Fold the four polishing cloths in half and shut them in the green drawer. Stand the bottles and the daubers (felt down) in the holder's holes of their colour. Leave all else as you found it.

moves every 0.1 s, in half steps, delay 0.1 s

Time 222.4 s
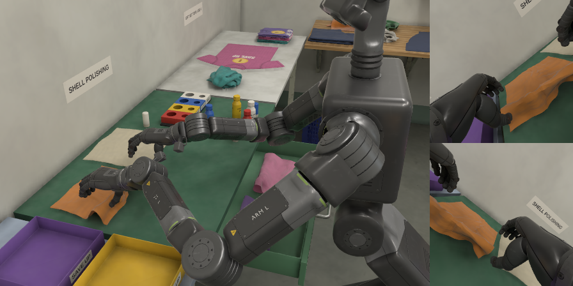C530 R438672527452587511415451518056t515512625i521582626m504582626r488583622l473585609e551661552 L417673479459589518582545464055t515488624i521418625m504418625r487417622l472415609e497648393

R480514490503500510500 L493510498505500514500
R481514492502500509500 L493512498504500512500
R484518495500500507500 L493518498504500512500
R485520496500500507500 L494520499504500509500
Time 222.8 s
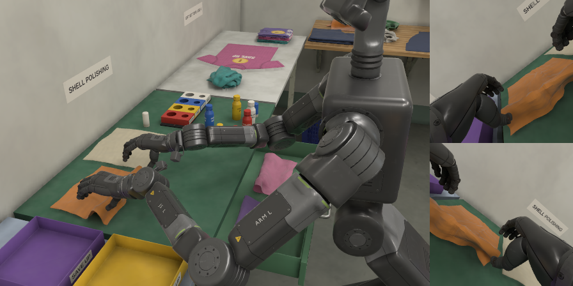C530 R433675525446584512418445518056t515512625i521582626m504582626r488583622l473584610e550662548 L415675479451585521577553466055t515488624i521418625m504418625r487417622l472415609e500652393

R488522497 L497524500503500508500
R489524498 L498522501e508510507
R491522502501500502500 L500524503e505508506
R493522500 L498522501501500502500e505506506
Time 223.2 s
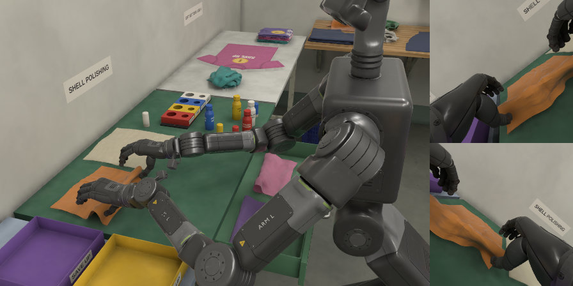C530 R430680524444582512420443517056t515512625i521582626m504582626r488583622l473584610e549663545 L414680479448582523575557467055t515488624i521418625m504418625r487417622l472415609e502655394

R497520500 L500520500
R500514500 L502512499
R503508500 L503506500
Rt501499500
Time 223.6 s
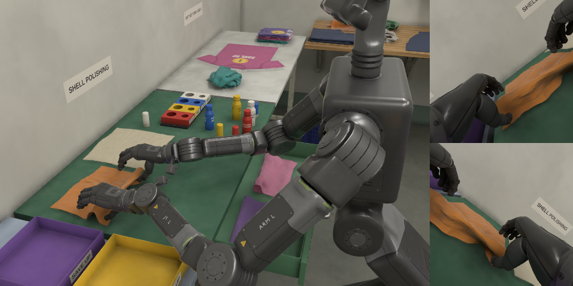C530 R429683524444582512420442517054t514513624i521582626m504582626r488583622l473584610e549663544 L414683479447582524575558467054t516487624i521418625m504418625r487417622l472415609e503656395

R500506503 Lt499502500
hold
Rt502497500 Lt500503500
Rt502496500
R504502502 L502502499t500504501
R508502501 L506502498
R514502502t502495501 L510502497
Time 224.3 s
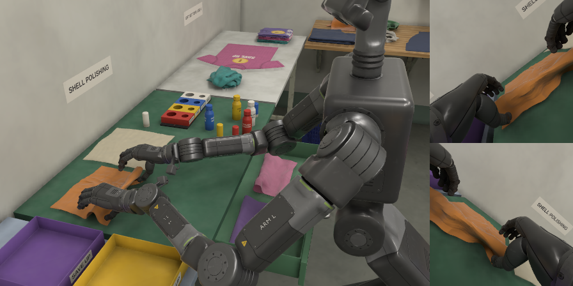C530 R430683524444582512420443517053t515514624i521582626m504582626r488583622l473584610e550664544 L414683479447582524575558467053t515486624i521418625m504418625r487417622l472415609e503656395

R520500500 L512502496t500505500
R524500499t501492501e515506514 L515502494
R526500498t500492500 L518502494t500508500
R524502499t499492500 L518502494
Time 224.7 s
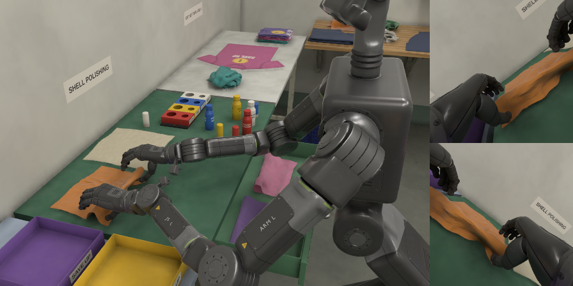C530 R433683524444582512420442517052t517515625i521582626m504582626r488583622l473584610e552665546 L416683478447582524575558467051t515485625i521418625m504418625r487417622l472415609e505657393

R524502499t499491500 L516502495t500509500
R526502501 L518502494t500509500
R526502501t499490500 L518502494t500510500
R526502501t498490500 L518502494
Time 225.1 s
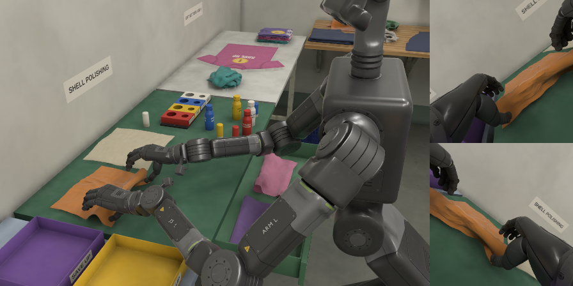C530 R437683523444582512420442517053t517514625i521582626m504582626r488583622l473584610e556666547 L418683477447581524574558467052t515485625i521418625m504418625r487417622l472415609e506657391

R526502501 L516502495t500511499
R526502501t498490499 L518502494
R526504501t498490499 L518504494
R524504499 L518504494t500510500
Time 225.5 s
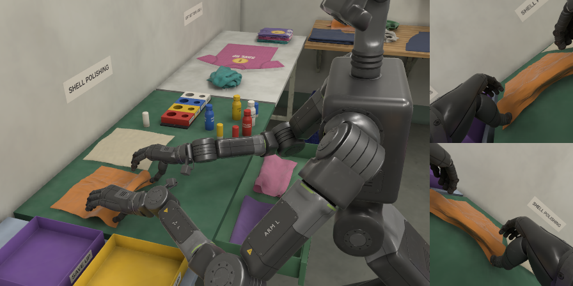C530 R441683523444582512420442517054t516513624i521582626m504582626r487583622l473584610e559668548 L421683476447581524574558467055t515488624i521418625m504418625r487417622l472415609e507658390

R524504499t497490499 L516504495
R523504500 L516502495t499510500
R520502500 L514504495
R516502501 L512504496
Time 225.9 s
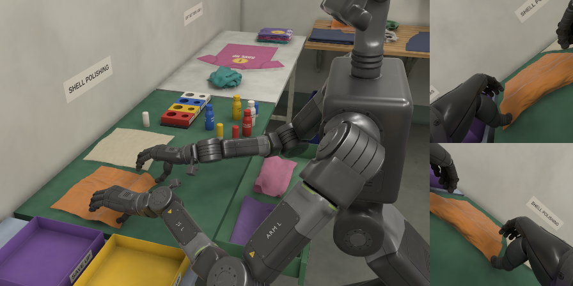C530 R444683523444582512420442517055t515512624i521582626m504582626r487583622l473584610e562669549 L423683475447581524574558467055t515488624i521418625m504418625r487417622l472415609e509658388

R513502500t498490500 L509504496
hold
R507504502
hold
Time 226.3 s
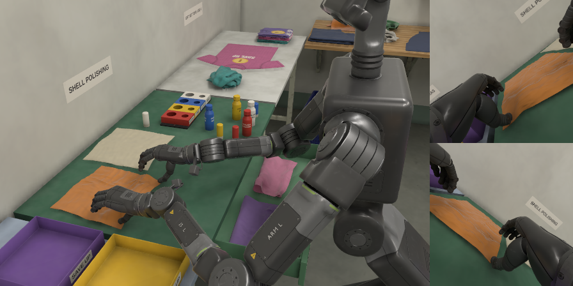C530 R446683523444582512420442517056t515511624i521582626m504582626r487583622l473584610e562669549 L424683475447581524574558467055t515488624i521418625m504418625r487417622l472415609e509659388

Rt499492500
R504502502 L504502499
R501494502500500497500 L503494500498500497500
R498484501499500496500t499492500 L498484501496500495500
R496480501498500494500 L495480504496500495500t499508500
R490480500498500494500t500499500 L494480505498500494500t500501500
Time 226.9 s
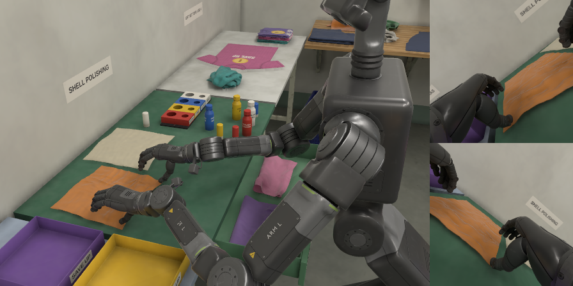C530 R446681523445583512419444518062t514505624i521582626m504582626r487583622l473584610e561668550 L424682475449583523576556467062t514496624i521418625m504418625r487417622l472415609e507657388

R478486501500500493500t501506501 L487486510498500494500t500494501
R468492501500500493500t501507500e463478500 L477492512497500492500t501492500
R464494502500500493500t501506500 L471496514495500494500
R465496504498500494500 L472496513496500495500t500496500
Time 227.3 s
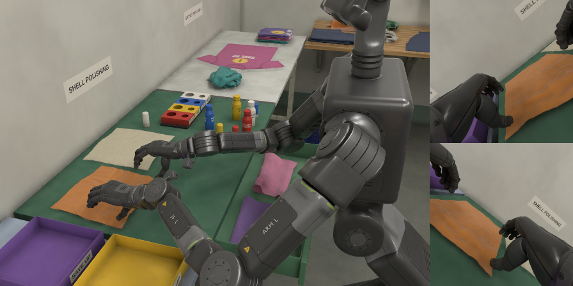C530 R441680523449585511416448518057t515510625i521582626m504582626r488583622l473584610e554664550 L420680477453585521578552466057t515491624i521418625m504418625r487417622l472415609e503654391

R474502502 L481500512
R484506502 L489504508
R494512502 L496512505
R497516502 L498516504e499500506
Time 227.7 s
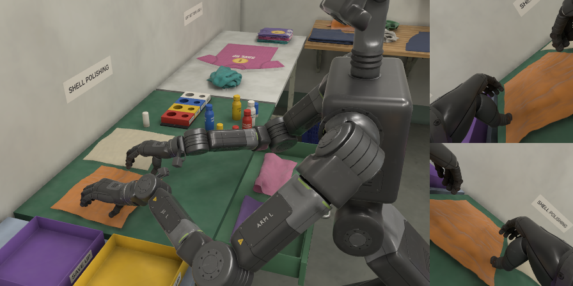C530 R436681523451587511415450518056t515511624i521582626m504582626r487583622l473584610e551663548 L417681479454586520579550465055t515488625i521418625m504418625r487417622l472415609e501653394

R498518501 L500518503
R500514500 L500514500
R502508499
hold
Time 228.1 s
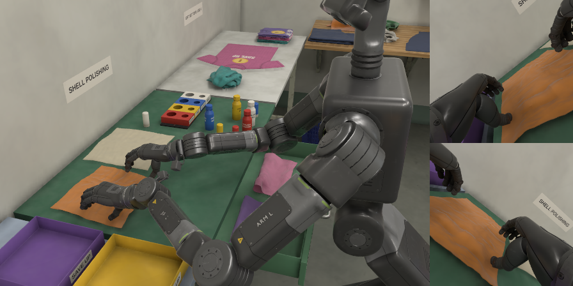C530 R435683523451587511415450518055t514512624i521582626m504582626r487583622l473584610e551663547 L416684479454586520579550465054t514487624i521418625m504418625r487417622l472415609e501653394

R503504500 L504504499
R504504499 L510504497t501502500
R507504500 L518502494t501503500
R509504498 L522502493t501505500
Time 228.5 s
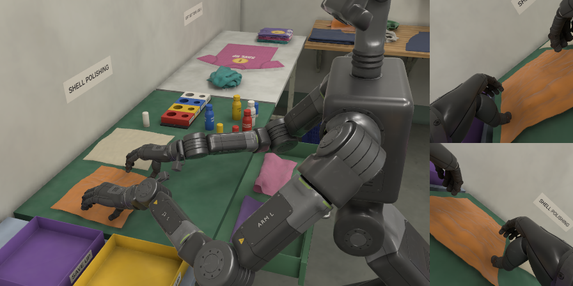C530 R436684523451587511415450518054t514514624i521582626m504582626r487583622l473584610e552664547 L417684479454586520579550465051t515484624i521418625m504418625r487417622l472415609e502654394

R512502499t502497501 L527500492t501506500
R513502498 L527500492t501507500
R513502498t502494501 L524500492t501508500
R510502497t501493500 L520502493t500508500
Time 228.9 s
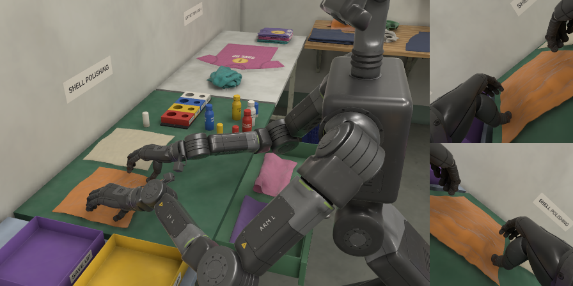C530 R437684523451587511415450518051t515516625i521582626m504582626r487583622l473584610e553664548 L421684478454586520579551465052t515485624i521418625m504418625r487417622l472415609e504655391

Rt501491500 Lt500508500
Rt501490500 Lt500509500
R504502499 L504502499
Rt501490500 Lt499510500
Rt501489500
Lt499510500
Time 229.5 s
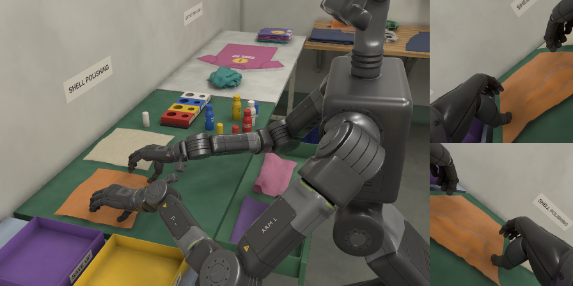C530 R438684523451586511416450518052t515515625i521582626m504582626r487583622l473584610e553665548 L423684477454586520579551465053t516486624i521418625m504418625r487417622l472415609e505655390

Rt500488500 Lt499510500 B496500500
Rt500488499 Lt499511500 B487500500
Rt500487499 B474500500
Lt499513500 B461500500
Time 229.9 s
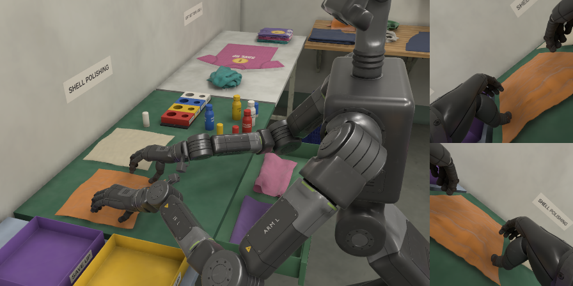C530 R442684521451587511415450518052t515515624i521582626m504582626r487583622l473584610e558665546 L427684476454586520579550465052t515485624i521418625m504418625r487417622l472415609e510655388

Rt500485500 B450500500
Lt500514500 B441500499
Rt500487500 B436500499
B435501499
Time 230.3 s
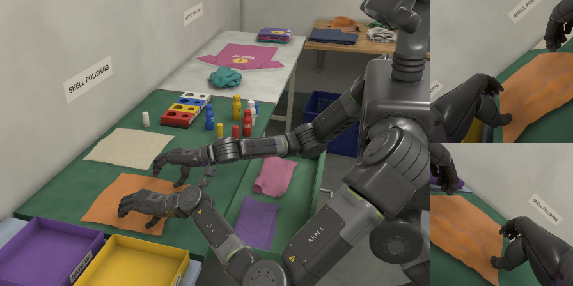C530 R466683514451586511416450518056t515511624i521582626m504582626r487583622l473584610e581665539 L450683468453586520579551465056t514489624i521418625m504418625r487417622l472415609e532655381

L503506500 B436501500
B439500500
B445500500
Lt501510500 B454500499
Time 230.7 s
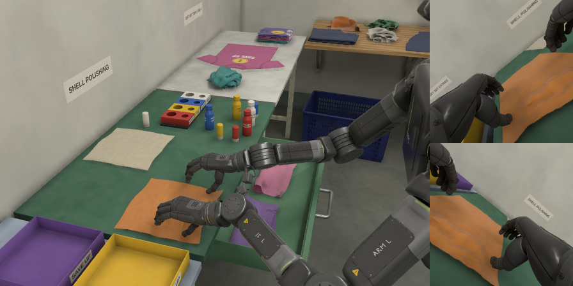C530 R490683506451586511416449518057t515510624i521582626m504582626r487583622l473584610e605665531 L475683460453586520579551465056t514490625i521418625m504418625r487417622l472415609e556655373

Rt500490500 Lt501509500 B465500499
Rt500491500 Lt501508500 B478500500
Rt500492500 B491500500
Rt500493499 Lt501506499
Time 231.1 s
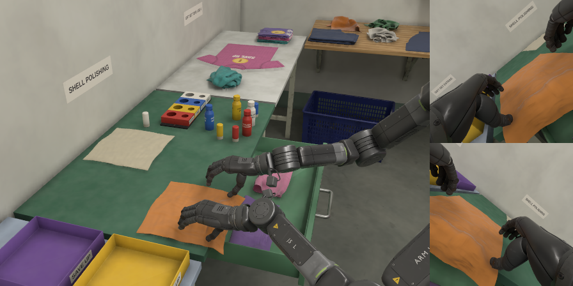C530 R501683503450586511416449519058t515510625i521582626m504582626r487583622l473584610e615665527 L486683457453586521578551465057t515490625i521418625m504418625r487417622l472415609e566655370

Rt500493499
Rt500495500 Lt501504500
Rt501497500 Lt501502500
Rt501498500
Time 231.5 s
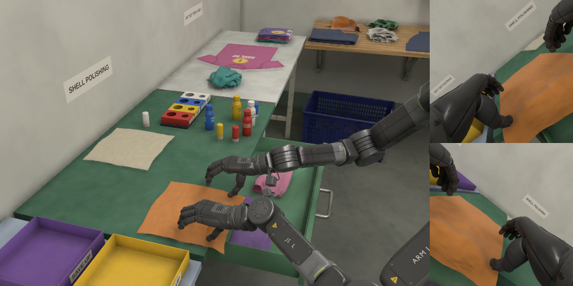C530 R500683503451587511415450519059t514508624i521582626m504582626r487583622l473584610e615665528 L485683457454586520579550464059t515492624i521418625m504418625r487417622l472415609e566655370

Rt501499500 Lt501501500
Rt501499500 Lt501501500
Rt501500500 Lt501500500
Rt501501501 Lt502500500
Lt502499501
R500498500500500500500t501498501i500503500m500503500r500503500l500504500 L500498500500500500500t502503501i500496500m500496500r500496500l500497500
R503490500t501496500i500504500m500504500r500504500l500502500 L503492498t502504501l501498500
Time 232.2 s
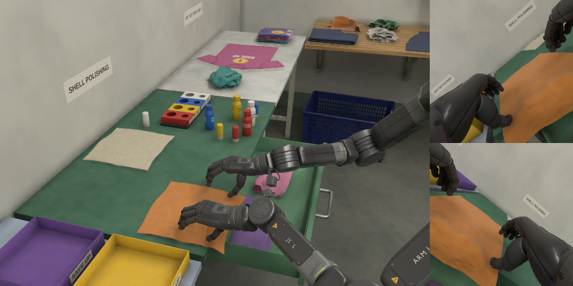C530 R500683503452587511415450519058t515510625i521583626m504583626r487583622l473585610e615665528 L485683457454587520579550464058t515491625i521417625m504418625r487417622l472414609e566655370

R509482498500500503500r500504500l500503500 L508484494501498502500m500496500
R516480495501500504500 L517482492504498505500l500498500
R524482492502500506500t500500499 L524482492t500501499i500499500
R534488489502500509500t500501500 L534488489503500508500t499499499
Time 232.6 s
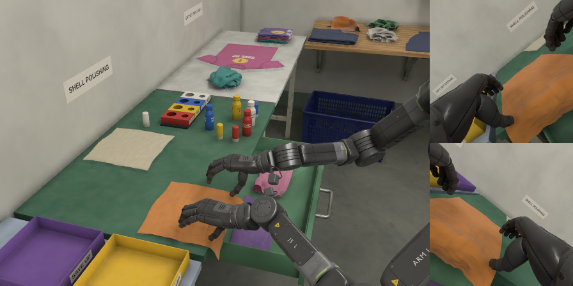C530 R502680502450586511416449518065t515506624i521586626m504586626r487587622l473588609e617665528 L488681456453586521578552466066t516495625i521414625m504414625r487414622l472411609e567656368

R545496487503500510500 L541492484503500510500
R548500484503500510500l500501500 L550498483504500512500t499499500
R547500483502500513500 L550498483506500511500t499499500
R544508485504500515500 L546506485507500512500
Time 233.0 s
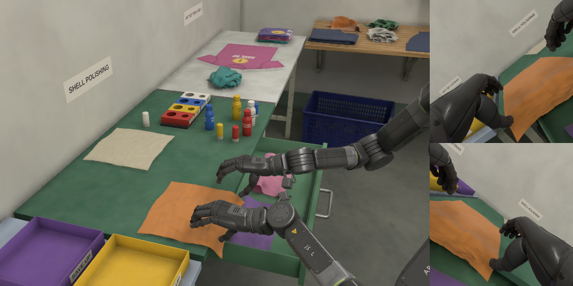C530 R511680499444582512420442517064t515507624i521586626m504586626r487587622l473588609e625670528 L496680453447582523575558467064t515493624i521414625m504414625r487414622l472411609e574659362

R542518489504500515500e549520496 L539516488505500514500e543522481
R532528493504500515500 L530528490505500514500
R524534495504500515500 L522536493505500514500
R512540496502500513500 L512542496505500514500
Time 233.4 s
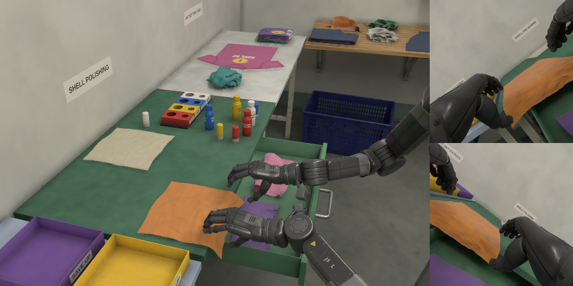C530 R517684497436575514426434516064t515507624i521586626m504586626r487587622l473588609e634674526 L502684451440575526569566470064t515493624i521414625m504414625r487414622l472411609e583664360

R504538499501500512500 L506542501506500511500
R497534502500500507500 L497538502503500508500
R492526503501500504500 L492532503
R484514505 L484518505500500503500
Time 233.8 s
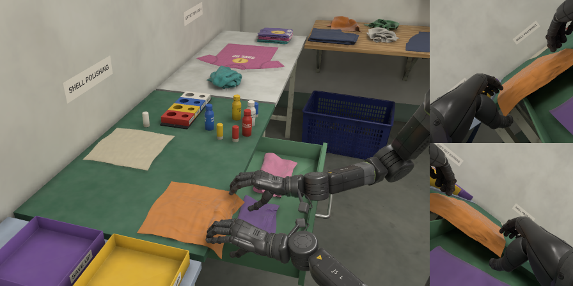C530 R516691497432571515430430515064t516507624i521586626m504586626r487587622l473588609e637676522 L501692451436571528565570471064t515493624i521414625m504414625r487414622l472411609e589669363

R476508508 L476508508501500502500
R470502513 L470500510e480498517
R470500513 L471500512e476494515
R474496509 L474496509e478494514
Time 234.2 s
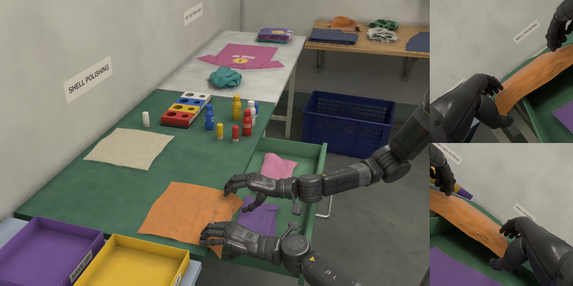C530 R511692499431571515430430515064t516507624i521586626m504586626r487587622l473588609e633675522 L496693453435571529565571472064t515493624i521414625m504414625r487414622l472411609e586669366

R482494506 L480496507
R491496504
L497496502
hold
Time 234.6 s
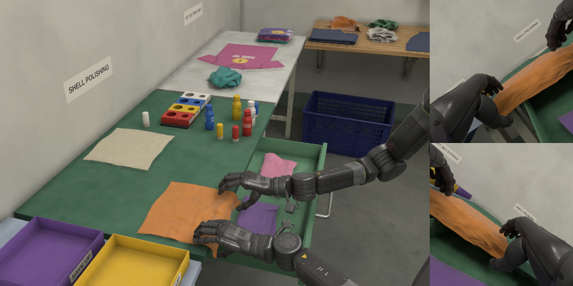C530 R508692500431571515430430515064t516507624i521586626m504586626r487587622l473588609e631674522 L493693454435571529565571472064t515493624i521414625m504414625r487414622l472411609e585668368

hold
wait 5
R498500501501500504500 L498500501
R494500502 L494500502500500503500
R491500502501500504500 L492500503
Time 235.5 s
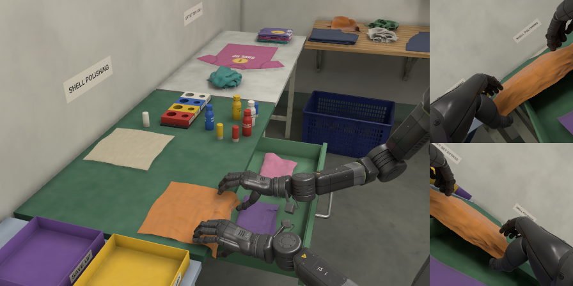C530 R508692500430570515432429515064t516507624i521586626m504586626r487587622l473588609e631675521 L493693454435570529564571472064t515493624i521414625m504414625r487414622l472411609e584668368

R491498504 L492498503
L497498502501500502500
hold
hold
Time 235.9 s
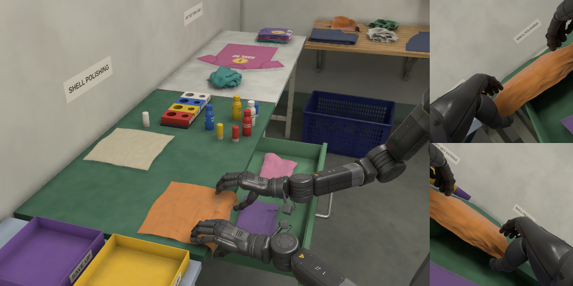C530 R506692501430569516432428515064t516507624i521586626m504586626r487587622l473588609e630674520 L492693454434570529564572472064t515493624i521414625m504414625r487414622l472411609e585669369

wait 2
R502496499t499506500i500495500m500494500r500494500l500497500 Lt500494500i500506500m500506500r500505500l500504500
R502494499t499511500i500489500m500489500r500489500l500491500 L500494500t500488500i500511500m500511500r500511500l500509500
R503492500t500512500i500488500m500488500r500488500 L503492500t500488500i500512500m500512500r500512500l500510500
R506492501t500511500i500488500m500487500r500488500l499495498 L504490499t500489500i500512500m500512500r500512500l500510499
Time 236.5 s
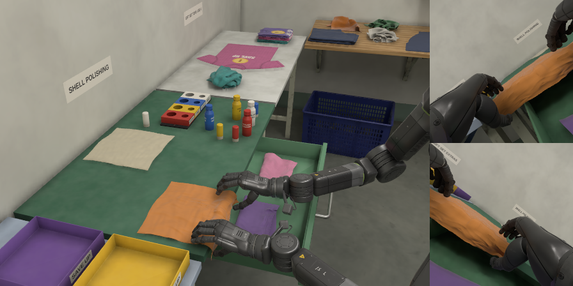C530 R507691500430569516432428515050t515514624i521579626m504578626r487579622l473581611e630674520 L491692454434570529564572472049t515485624i521422625m504421626r487421622l472418610e584669369

R507492500t500510500i500494500m500494500r500490500l499494499 L508490497t500490500i500510500m500507500l500510500
R509492498500500503500t500510500i500494500m500494500r500495500l499490500e504500509 L508490497t500492500i500505500m500506500r500506500l500505500
R509492498t500501499m500498499r500493500l500488500e506500508 L510490497501500502500t500497500i500504500m500504500r500504500l500505500
R510494500t501506498i500493499m500495499r500493500l500490500 L510492497t500496500
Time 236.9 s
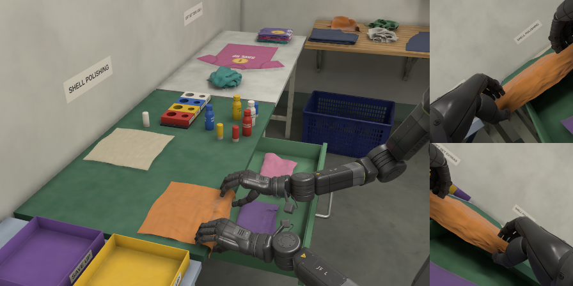C530 R508690500429569515433427515031t515523625i521569626m504569626r487568622l472572609e631674522 L493691454434569529564572472029t515476625i521432625m504431626r487431622l472428609e585669368

R512494499501500502500t501511497i500491498m500494499r500492500l500492500 L512492496500500503500t500495499i500504499m500502499r500507500l500508500
R513496498t501512498m500494499 L512492496t501490498i500506499m500503499l500507500
R512494496i500495499 L512490496501500502500t501489497i500507499m500504499r500506500l500506500
R510494497i500497500m500497500r500498500l500498500 L510492497t501493498i500504499
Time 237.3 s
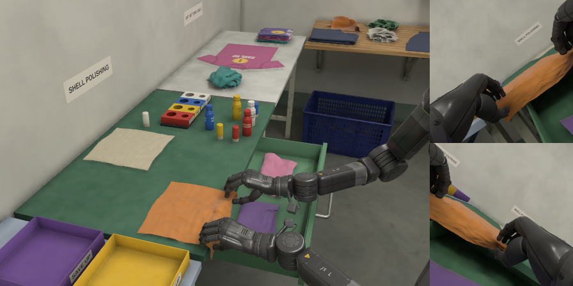C530 R510690500428568516433427514013t516533622i521560624m504562624r487560622l472562609e633675522 L495690453433569529563573472018t515469623i521438625m504435625r487438622l472436609e586669366

R509492498t500500501i500499500r500497500l500497500 L509492498t500499500r500503500l500503500
R510494500t500498501i500500501r500497500l500497500 L509494498t499503501i500499500
R510492500t499497501m500498500r500496500l500497500 L508492497499500498500t499508502i500493502m500496501r500493500l500493500
R509492498499500498500l500497500 L509492498r500493500l501493500
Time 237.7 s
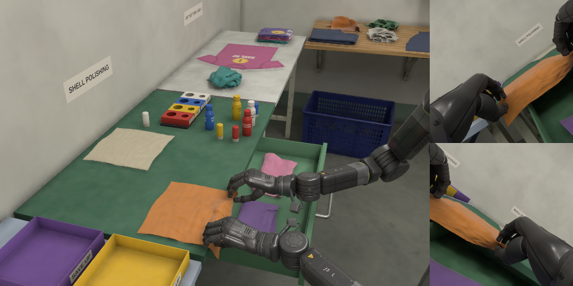C530 R511689499428568516433427514010t516534623i521559624m504560625r487557622l472559609e634675522 L496689452433568529562573472013t516466623i521440624m504437624r487441622l472439609e587669365

R506488498t499498500 L507488500499500498500i500495501r500493500l500493500
R504490499r500499500l500498500 L504490499499500498500m500499500
R503492500t500498501m500500501r500499500 L502492499l500499500
hold
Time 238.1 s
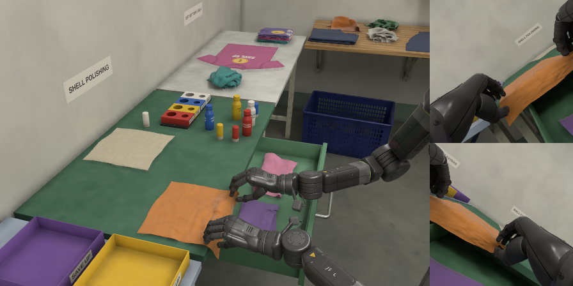C530 R512687499429569515433427515012t515532623i521559625m504558624r487555622l472556609e634675523 L497687452434569529563572472023t515472624i521434626m504434625r487433622l472431609e586668364

hold
Ri500499500m500499500r500499500l500499500
hold
Rt500497500i500508500m500508500r500514500l500510500
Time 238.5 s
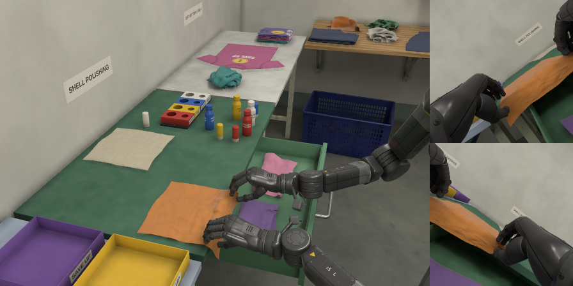C530 R512687499429569515433427515013t515530624i521558625m504558625r487553622l472555609e634675523 L497687452434569529563572472024t515472624i521434626m504434625r487433622l472431609e586668364

hold
Rr500511500
Rl500506500
hold
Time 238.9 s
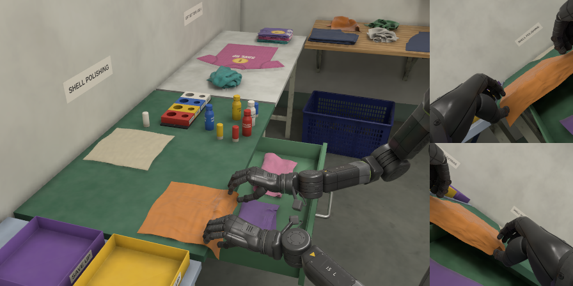C530 R512687499429569515433427515024t515527624i521566625m504566625r487567622l472566610e634675523 L497687452434569529563572472024t515472624i521434626m504434625r487433622l472431609e586668364

L504498499t500506500i500494500m500494500r500494500l500494500
R503498500 L512500496t500512500i500489500m500489500r500489500l500489500
R504500499 L516502495t500516500i500484500m500484500r500488500l500486500
R507500500 L516504495t500518500i500483500m500483500r500486500l501486500
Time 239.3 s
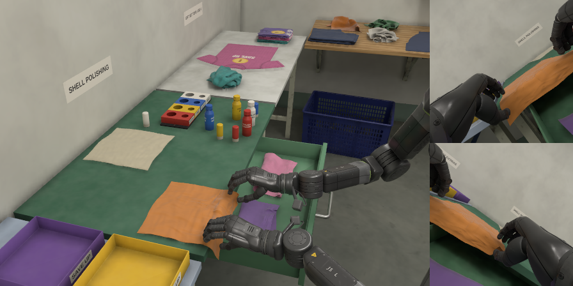C530 R513687499429569515433427515024t515527624i521566625m504566625r487567622l472568610e634675523 L499687451434569529563572472045t515483624i521423626m504423625r487423622l472421610e587668363

R507500500 L512504499t500518500i500483500m500482500r500483500l500486498
R508502501 L510506500t500515500i500486500m500486500r500483499l500489497
R507502500 L507508502r500489499l500492497
R507502500 L506510501
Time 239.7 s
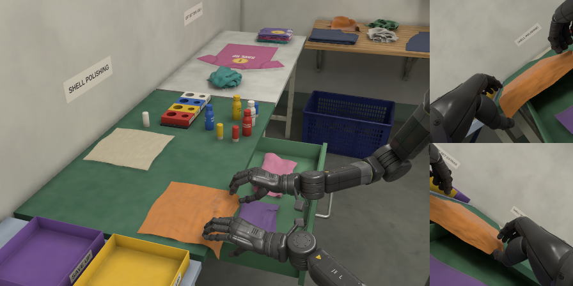C530 R514688499429569515433427515024t515527624i521566625m504566625r487567622l472568610e636675523 L501689451434569529563572472083t515502624i521404626m504404625r487404621l473407608e589669363

R507502500 L504512502e501502502
R507502500 L503516500
R507502500 L501518502
L501518502
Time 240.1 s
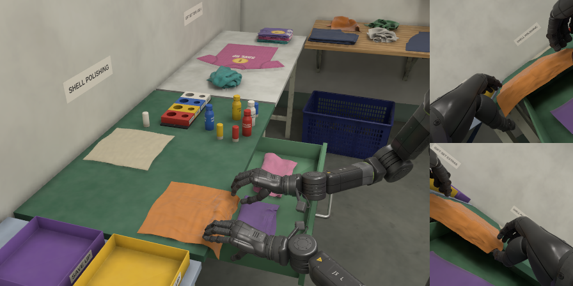C530 R515688498429569515433427515024t515527624i521566625m504566625r487567622l472568610e637676523 L501692451434569529563572472085t515503624i521403626m504404625r487403621l472403606e590669363

L500516503
L497512502
L494510505
L489508506
